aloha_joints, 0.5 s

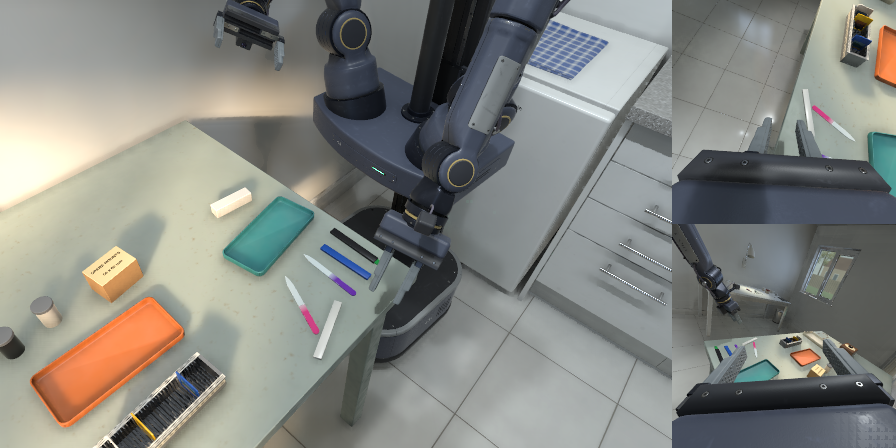R joints 19 -5 -7 138 83 65 13, 371 -146 1079, 60 80 -9, 75 -51 42, 110. L joints -22 19 -45 125 121 3 59, 464 334 889, 58 10 -81, 33 -94 13, 34. Torso joints 462. Camera 848 573 1516, -49 -47 -73, -73 68 5
[-0.378, 0.329, -0.781, 2.184, 2.111, 0.046, 1.025, 0.31, 0.325, -0.093, -0.122, 2.416, 1.446, 1.140, 0.229, 1.00, 0.462]

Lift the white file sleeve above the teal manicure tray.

[-0.679, 0.748, -0.853, 2.048, 2.379, -0.104, 1.274, 0.31, 0.326, -0.093, -0.124, 2.417, 1.445, 1.142, 0.227, 1.00, 0.462]
